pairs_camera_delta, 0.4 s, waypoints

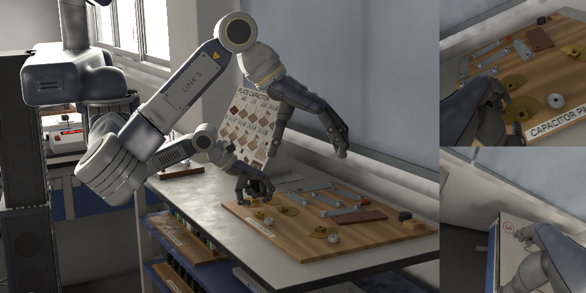R 150 6 1165, 5 97 24, 100 -4 -5, 96, tips 15 -12 123, 21 106 124, 4 106 125, -13 107 122, -28 104 102. L 103 164 1859, 16 99 -5, -92 13 -36, 19, tips 17 -23 107, 17 -71 108, 6 -43 74, -10 -40 66, -21 -39 60. Base. Camera 651, -5 -97 -24

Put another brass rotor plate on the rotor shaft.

R: position x=+0 y=+0 z=+0 thumb thumb_x=+0 thumb_y=+0 thumb_z=+0 | L: position x=+7 y=+31 z=-4 rotation rx=+0.1 ry=+0.5 rz=+0.2 grip=-1 middle middle_x=+0 middle_y=+0 middle_z=+0 ring ring_x=+0 ring_y=+0 ring_z=+0 little little_x=+0 little_y=+0 little_z=+0 | base forward=+0 left=+0 turn_left=+0.0
